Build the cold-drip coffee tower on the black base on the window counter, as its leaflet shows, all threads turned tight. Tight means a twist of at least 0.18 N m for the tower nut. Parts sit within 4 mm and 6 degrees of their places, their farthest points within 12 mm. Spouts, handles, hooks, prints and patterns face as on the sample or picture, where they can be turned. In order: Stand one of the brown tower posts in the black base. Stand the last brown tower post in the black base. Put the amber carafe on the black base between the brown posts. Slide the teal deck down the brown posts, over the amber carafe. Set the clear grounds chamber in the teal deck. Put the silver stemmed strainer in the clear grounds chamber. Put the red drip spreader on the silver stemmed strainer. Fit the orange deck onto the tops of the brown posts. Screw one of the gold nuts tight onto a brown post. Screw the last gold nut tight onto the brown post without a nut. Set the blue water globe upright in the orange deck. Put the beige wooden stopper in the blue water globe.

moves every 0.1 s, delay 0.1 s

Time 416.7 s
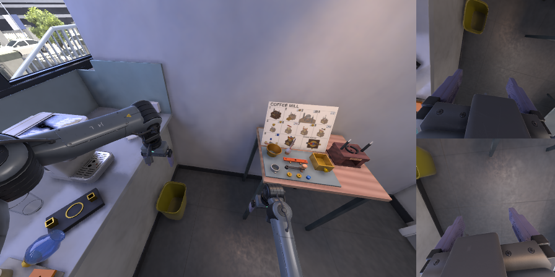C544 R570699319500600500600500494094e562653229 L445635347500600500600500494094e414547282 E504544

hold
E502500
E515502
E539506
E571510
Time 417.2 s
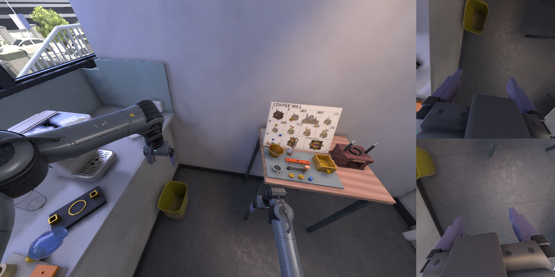C544 R571698319500600500600500493094e563651229 L446633348500600500600500493094e415546283 E507544

E601515
E626518
E643521
E651522
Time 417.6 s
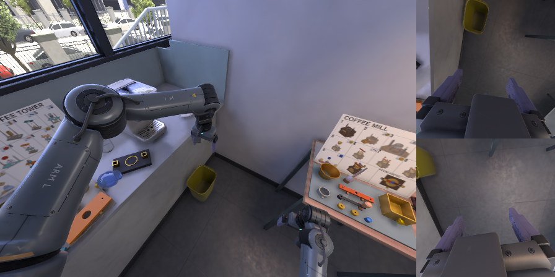C547 R599698282500600500589500454094e556651202 L496633358500600500589500455094e442546310 E536549

E648521
E634519
E612516
E582512
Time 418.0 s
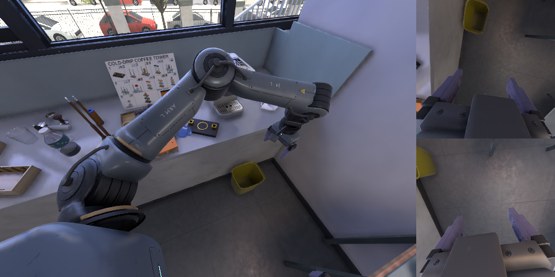C553 R614695215500600500543500410094e532648178 L578630338500600500544500410094e506543333 E571554

E548507
hold
hold
hold
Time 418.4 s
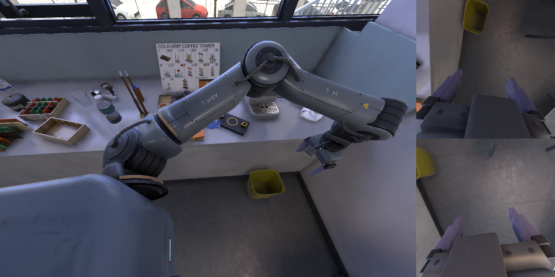C556 R600693188500600500517500401094e511646175 L599628316500600500517500401094e528541331 E581555

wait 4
L500500501
L499501503
L498502507499500500500
L497502510498500499500
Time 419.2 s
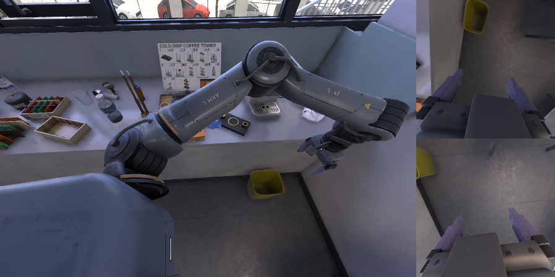C556 R600693187500600500516500401094e510646175 L600629316500600500516500401094e529541332 E581555

L496503513498501499500
L494504517498501499500e491506517
L493505521497500499500e489509521
L491505524497500498500e486510524
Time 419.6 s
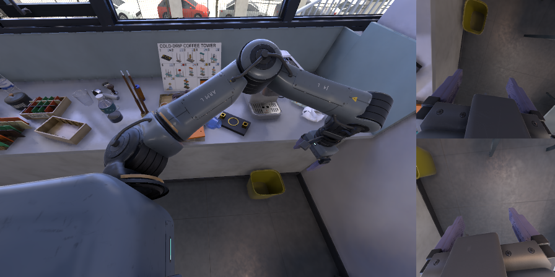C556 R600693187500600500516500401094e510646175 L597630323502600496515496401094e524544340 E581555

L490505526497501498500e483510525
R500500500 L488506530497501497500e481510526
L486506533497500497500e477512528
L483507535497500497500e474512528
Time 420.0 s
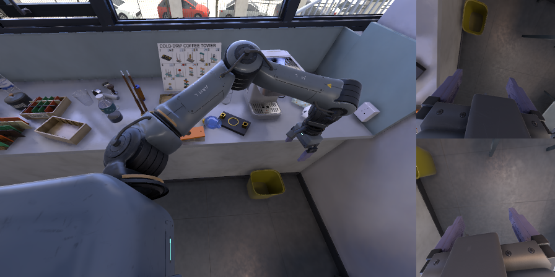C556 R600693187500600500516500401094e510646175 L593633336505600492514491401094e516549352 E581555

L481507538498500496500e471513528
L478507540499500496500e467514528
L475507542499499495500e462515528
L472507544499499495500e459515526
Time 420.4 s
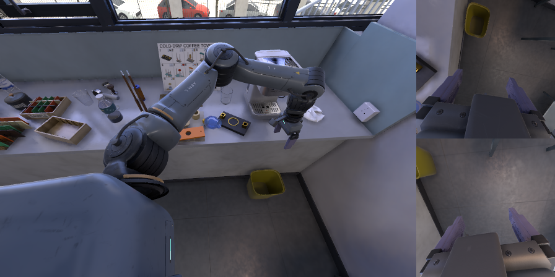C556 R600693187500600500516500401094e510646175 L583636353511599489514487402094e501555364 E581555

L468506546500499495500e457515523
L465506547501499495500e453515521
L461506547502499495500e451516518
L458505547504498495500e449515514
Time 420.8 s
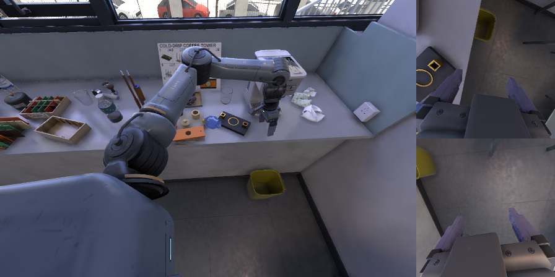C556 R600693187500600500516500401094e510646175 L569638373520597489514486402094e480561373 E581555

L454503547505497496500
L451502546505497496500
L448501544506497497500
L445500542507497498500
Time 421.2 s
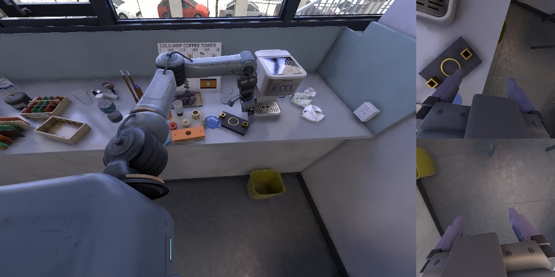C556 R600693187500600500516500401094e510646175 L547640394526596498517493402094e456567376 E581555

L443499540507497498500
L440498538508496499500e448505492
L439496534509496500500
L439495531509497501500
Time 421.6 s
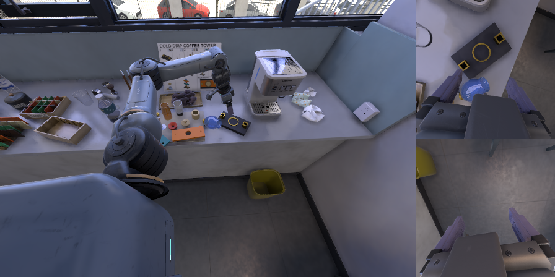C556 R600693187500600500516500401094e510646175 L521639412528595511523504403094e433570372 E581555

L440494527508497502500
L441493523508496503500
L442492520508496503500
L445491516507497503500e468501481
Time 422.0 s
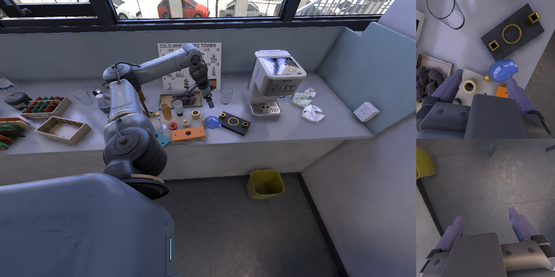C556 R600693187500600500516500401094e510646175 L494636423525594524527517405094e415570364 E581555

L449491513507497503500e470502480
L454491510507497504500e474500481
L458491507506497504500e480499484
L464492506504497503500
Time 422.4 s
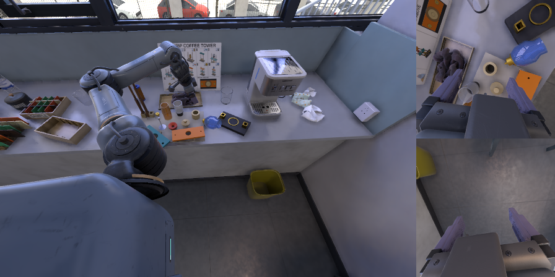C556 R600693187500600500516500401094e510646175 L472632429518592535530529409094e403571356 E581555

L470493505504498503500
L475494503504499503500
L481495501502499502500
L487497501501499501500
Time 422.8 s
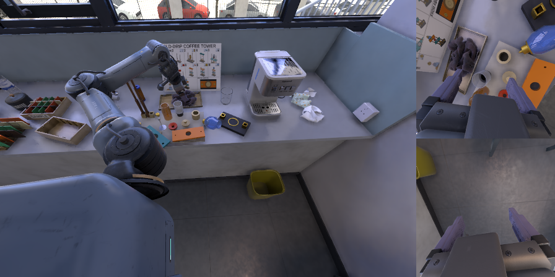C556 R600694187500600500516500401094e510646175 L459630430514590541531535412094e398570351 E581555

L494499501501499501500
hold
hold
hold
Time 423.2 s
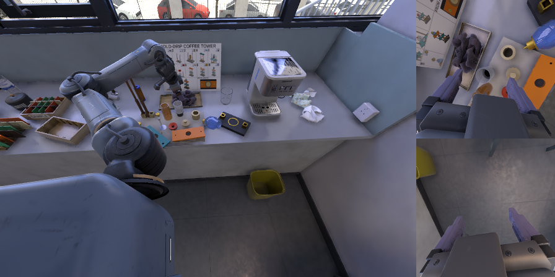C556 R600694187500600500516500401094e510646175 L457629431512590542532536412094e397570350 E581555

hold
L501500500
hold
hold
Re500501500 L490493505498502500500e500489500
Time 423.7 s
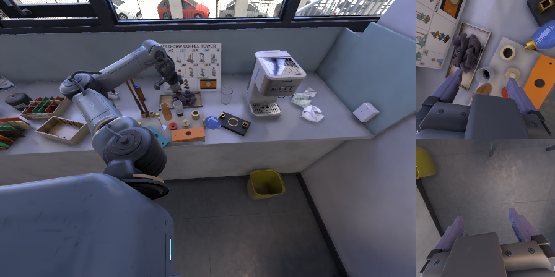C556 R600694187500600500516500401094e510646175 L457629431512590542532536412094e397570350 E581555

L478486510496504501500e500473499
L468481515494505502500e504459500
L464478517493506502495e510453502
L461476514492507503500e514453502
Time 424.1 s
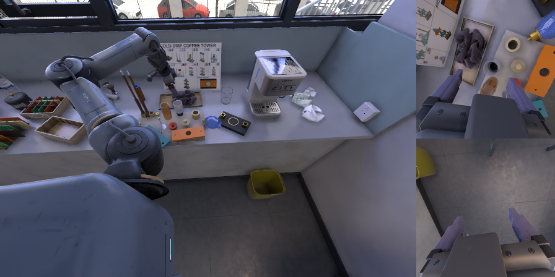C556 R600693187500600500516500401094e510646175 L444620436513594532524529407094e399553350 E581555

L458476509492507503486e516462503
L457476505493507503500e517466502
L457476501493507504479e519468502
L456476497493506504500e522469503
